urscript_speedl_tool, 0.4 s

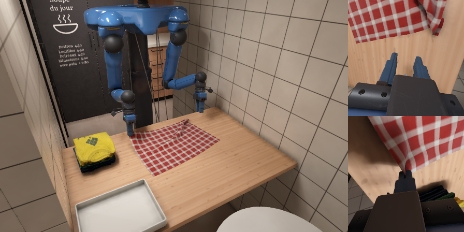R -255 768 1060, 1 96 -26, 47 -24 -85, 2. L 182 733 1285, -1 93 -36, -34 34 88, 36. Base. Camera 829, 1 52 86, 100 -1 0

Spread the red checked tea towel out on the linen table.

speedl(in_tool([0.000, 0.000, 0.000, 0.00, 0.00, 0.00]), a=5) # right
rq_move(255) # right
speedl(in_tool([0.001, -0.007, 0.006, -0.03, -0.02, -0.03]), a=5) # left
rq_move(157) # left
set_base([0.000, 0.000, 0.000])
